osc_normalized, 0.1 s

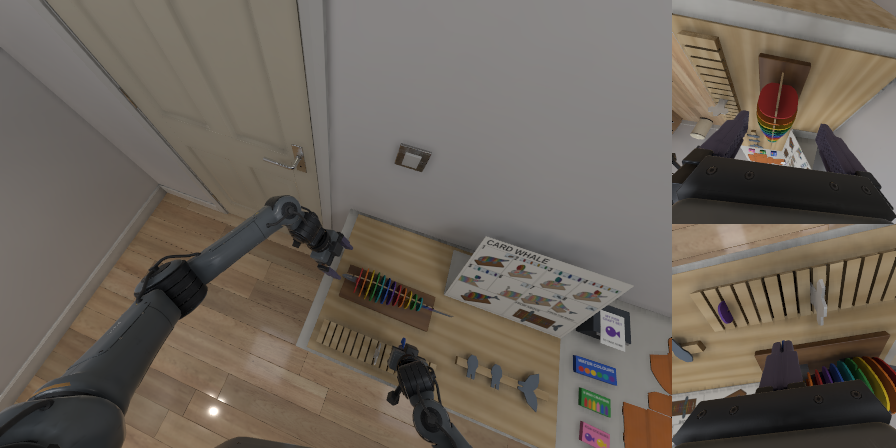R 201 -201 133, 25 -6 -97, 23 97 0, 3. L 440 18 219, -14 -51 -85, 97 -26 -1, 94. Base. Camera 218 8 1041, 39 5 -92, 13 -99 0

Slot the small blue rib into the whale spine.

[0.103, -0.057, 0.061, 0.000, 0.000, 0.000, 1.00, 0.000, 0.000, 0.000, 0.000, 0.000, 0.000, -1.00, 0.000, 0.000, 0.000]
